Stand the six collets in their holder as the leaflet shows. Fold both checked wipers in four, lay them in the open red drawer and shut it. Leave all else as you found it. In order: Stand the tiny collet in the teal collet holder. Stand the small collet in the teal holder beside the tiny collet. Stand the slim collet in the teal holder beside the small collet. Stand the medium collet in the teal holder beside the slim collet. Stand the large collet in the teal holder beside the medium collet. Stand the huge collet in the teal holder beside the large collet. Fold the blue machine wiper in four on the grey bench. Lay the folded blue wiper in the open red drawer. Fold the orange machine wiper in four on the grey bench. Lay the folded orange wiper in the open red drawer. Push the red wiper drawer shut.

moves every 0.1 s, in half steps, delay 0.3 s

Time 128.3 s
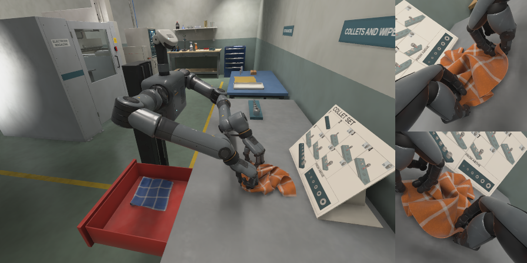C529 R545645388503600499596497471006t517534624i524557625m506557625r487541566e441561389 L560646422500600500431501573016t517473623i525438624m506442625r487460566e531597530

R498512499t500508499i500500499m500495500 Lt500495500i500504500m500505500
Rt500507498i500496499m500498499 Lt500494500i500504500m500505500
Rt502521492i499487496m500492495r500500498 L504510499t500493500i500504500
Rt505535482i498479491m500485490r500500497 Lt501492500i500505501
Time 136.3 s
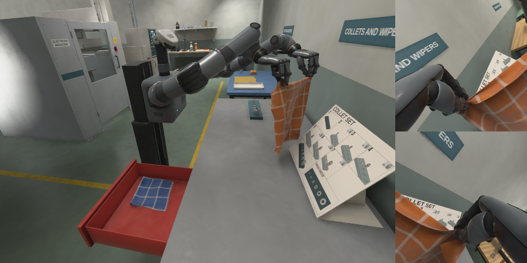C529 R588555436527590466556457430000t516540624i524551625m506548623r486542556e495541413 L632554471522590463454543578000t516464625i524449625m506452625r486457556e544559552

hold
hold
hold
hold
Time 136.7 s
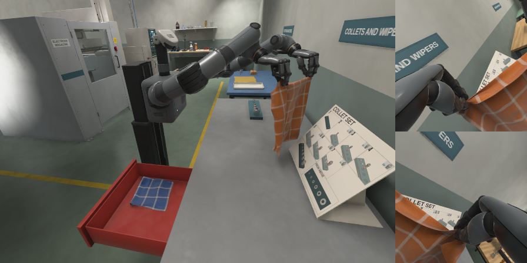C529 R588555436527590466556457430000t516540624i524551625m506548623r486542556e495541413 L632554471522590463454543578000t516464625i524449625m506452625r486457556e544559552

hold
hold
hold
hold
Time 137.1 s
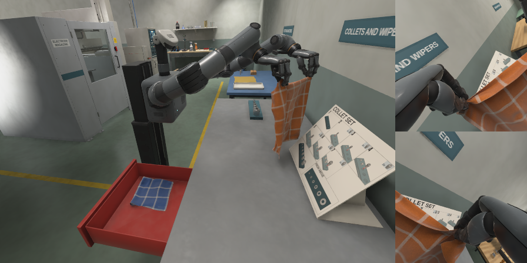C529 R588555436527590466556457430000t516540624i524551625m506548623r486542556e495541413 L632554471522590463454543578000t516464625i524449625m506452625r486457556e544559552

hold
hold
hold
hold
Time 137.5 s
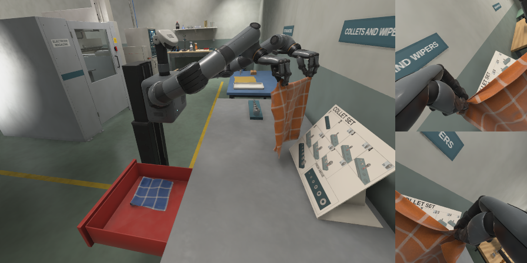C529 R588555436527590466556457430000t516540624i524551625m506548623r486542556e495541413 L632554471522590463454543578000t516464625i524449625m506452625r486457556e544559552

hold
hold
hold
hold
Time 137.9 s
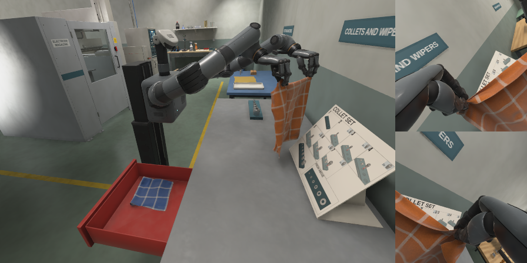C529 R588555436527590466556457430000t516540624i524551625m506548623r486542556e495541413 L632554471522590463454543578000t516464625i524449625m506452625r486457556e544559552

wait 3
R497508505502496500500 L495508505502500501500
R492520510502494501500 L490520511
R485538520505490505500 L485540520505500503500
R479554530508484508500 L479556530508500506500
R472568538508482508500 L473570540510500508500
R466574544511484510500 L465576548510500508500
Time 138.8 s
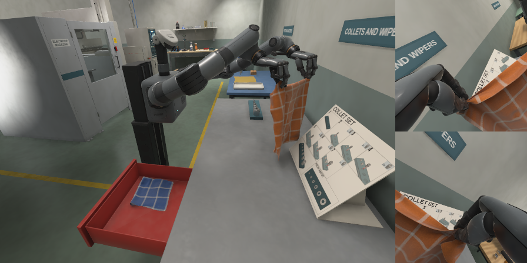C529 R587559438527591469560459431000t516540624i524551625m506548623r486542556e494542411 L630559474521591465453541579000t516464625i524449625m506452625r486457556e545564558

R459574552511490510500 L458574554510500506500
R455570557509494510500 L455572559510500506500
R453570559507494511500 L456570561510502508500e486540576
R455570559507496511500 L455570559510502508500
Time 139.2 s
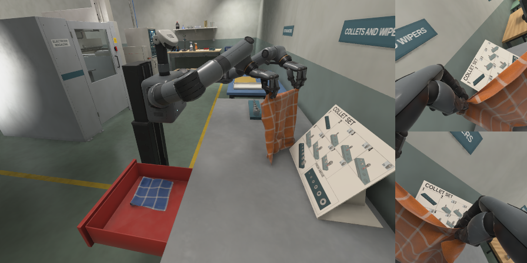C529 R580574448524595479570468436000t516540624i524551625m506548623r486542556e493547407 L623574483517594472451533581000t516464625i524449625m506452625r486457556e546576572

R457570556506496509500 L455570559510500508500
R457570556506496509500 L455570559512500507500
R457568556509496510500 L457568558510502508500
R455568557509496510500 L457570558510502508500
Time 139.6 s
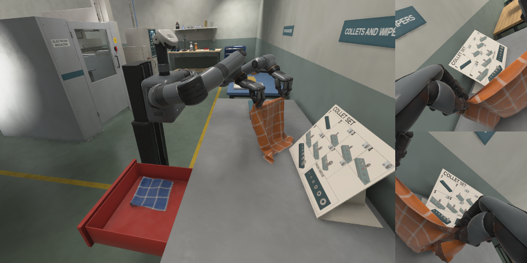C529 R571588460519597483573475437000t516540624i524551625m506548623r486542556e495550408 L614588495514597478450526583000t516464625i524449625m506453625r486457556e543583585

R455570557507496511500e526518520 L457570558510500508500
R455570557507494511500e524510523 L455568559510500508500
R455570557506494509500e527516524 L456568561510500508500
R457568556508496508500 L458570560510500506500
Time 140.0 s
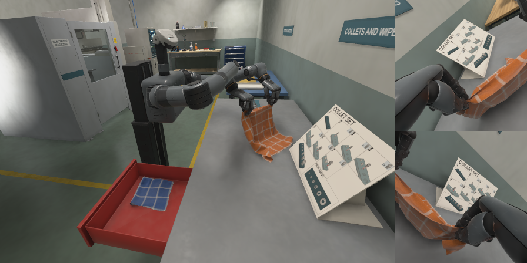C529 R561603472513599490577483438000t516540624i524551625m506548623r486542556e500555411 L604603507509599486450517585000t516464625i524449625m506453625r486457556e537591598

R457570556509496510500e531524533 L457570558512500505500
R456570554507496511500e530514538 L457570558512500507500
R457564552506496509500e528518536 L458566556510500508500
R461560549506496507500 L462562553
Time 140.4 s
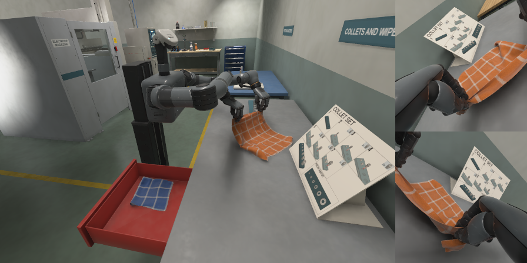C529 R551620486505600496580493440000t516540624i524551625m506548623r486542556e507561418 L593620521504600494449507585000t516464625i524449625m506453625r486457556e525595613

R466554544 L467554548505500503500
R469550539502498501500 L469548541
R470546535e520524536 L472546538
R471542532e519504543 L474544535e467492525
